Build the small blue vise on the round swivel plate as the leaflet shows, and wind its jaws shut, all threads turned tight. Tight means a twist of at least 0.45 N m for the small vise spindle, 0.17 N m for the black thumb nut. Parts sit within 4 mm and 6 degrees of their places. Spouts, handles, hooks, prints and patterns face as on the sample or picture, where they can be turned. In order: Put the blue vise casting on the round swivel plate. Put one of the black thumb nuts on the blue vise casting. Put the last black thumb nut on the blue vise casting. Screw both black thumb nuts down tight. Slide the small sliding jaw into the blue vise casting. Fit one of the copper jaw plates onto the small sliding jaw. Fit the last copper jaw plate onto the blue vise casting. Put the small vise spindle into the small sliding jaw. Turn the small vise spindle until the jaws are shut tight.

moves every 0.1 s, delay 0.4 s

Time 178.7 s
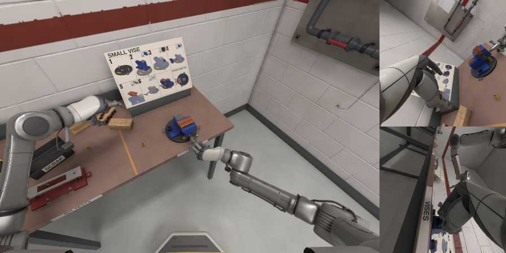C550 R501658354442517579421465450000t522548587i520547633m507547580r489544572e603631264 L422610356512583554433547443055t511498634i517400635m506453580r489457571e379627249

R529487517
R529507517
R523521513i500499500
R510532505i501495498
R496535497i501495498
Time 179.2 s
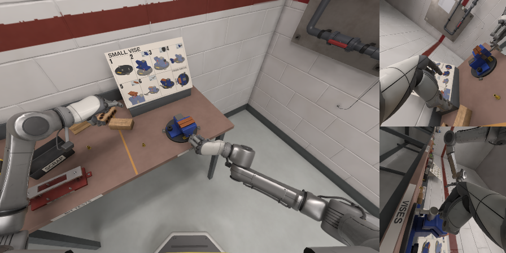C550 R504645356442518579421465450000t522548587i518554635m507547580r489544572e609626267 L423610356512583554433547443055t511498634i517400635m506453580r489457571e379627249

R481527489i501494498
R471513484i500501500
R469493483i500501500
R474478485i500500499
R487467493i500501501
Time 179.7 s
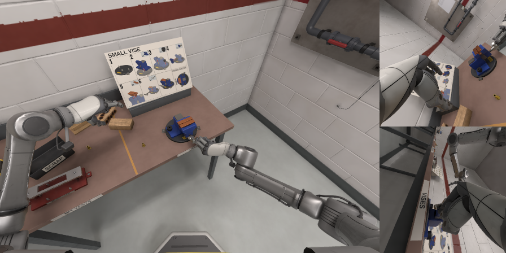C550 R506658358441517579421465449000t522548587i519550633m507547580r489544572e604630266 L422610356512583554433547443055t511498634i517400635m506453580r489457571e379627249

R502464502
R517470511i499501501
R527483516i500499499
R530502517
R527519514
